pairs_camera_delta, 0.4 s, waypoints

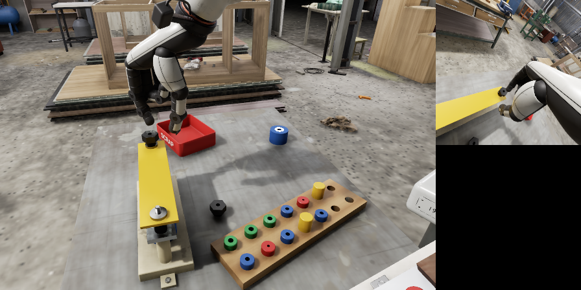R -110 -48 563, 1 86 51, -83 -27 48, 26, tips 21 33 176, 22 100 178, 9 61 105, -14 57 94, -30 56 85. Base. Camera 1284, -1 -86 -52

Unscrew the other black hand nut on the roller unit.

position x=-29 y=-6 z=+16 rotation rx=+1.1 ry=+13.7 rz=+8.4 grip=-1 thumb thumb_x=+0 thumb_y=+0 thumb_z=+0 index index_x=+0 index_y=-1 index_z=+0 middle middle_x=+0 middle_y=+0 middle_z=+0 ring ring_x=+0 ring_y=+0 ring_z=-1 little little_x=+0 little_y=+0 little_z=+0 | base forward=+0 left=+0 turn_left=+0.0
